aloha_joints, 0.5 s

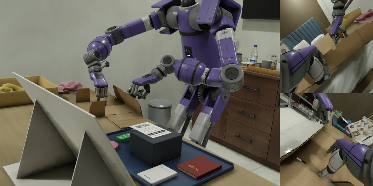R joints 86 36 -88 76 103 -47 -57, 514 -84 17, 1 -1 -100, 12 99 -1, 46, tips 13 7 126, 15 93 127, 6 44 67, -10 42 59. L joints 39 40 -56 128 -4 -69 55, 416 71 47, 22 -5 -97, -94 25 -23, 1, tips 18 -35 106, 19 -59 107, 6 -43 74, -10 -40 66. Torso joints 460. Base. Camera 1157 1148 417, -56 -79 -25, -82 57 4
[0.685, 0.698, -0.977, 2.227, -0.063, -1.196, 0.955, 0.01, 0.018, -0.035, 0.106, 0.019, -0.059, 0.107, 0.006, -0.043, 0.074, -0.010, -0.040, 0.066, 1.509, 0.628, -1.533, 1.332, 1.805, -0.826, -0.999, 0.48, 0.013, 0.007, 0.126, 0.015, 0.093, 0.127, 0.006, 0.044, 0.067, -0.010, 0.042, 0.059, 0.460, 0.000, 0.000, 0.000]

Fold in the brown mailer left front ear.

[0.759, 0.765, -0.960, 2.259, 0.100, -1.142, 0.867, 0.13, 0.018, -0.028, 0.106, 0.017, -0.069, 0.108, 0.006, -0.043, 0.074, -0.010, -0.040, 0.066, 1.480, 0.629, -1.525, 1.308, 1.825, -0.820, -1.044, 0.39, 0.015, 0.009, 0.126, 0.016, 0.084, 0.127, 0.006, 0.044, 0.067, -0.010, 0.042, 0.059, 0.459, 0.000, 0.000, 0.000]
